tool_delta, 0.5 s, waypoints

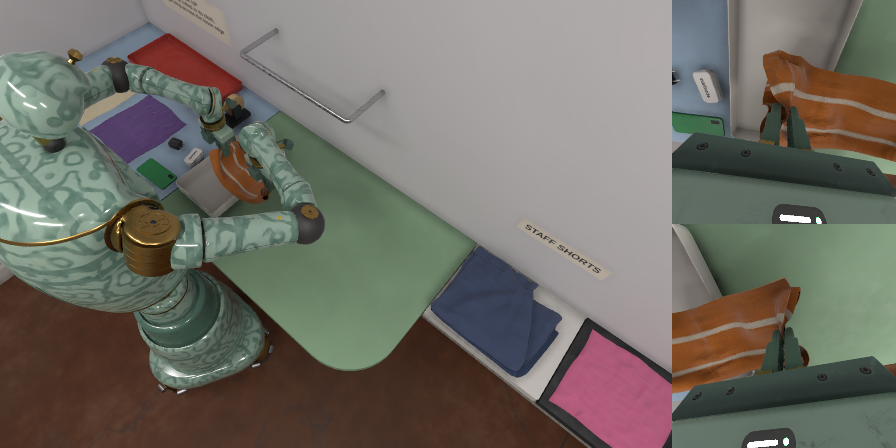R -207 987 716, 0 100 -1, 74 -1 -67, 4. L -362 986 854, -1 100 1, 74 1 -67, 11. Base. Camera 1129, 0 86 51, 100 1 0

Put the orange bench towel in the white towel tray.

R445450500502502558502 L551476498500503557495 B500500500
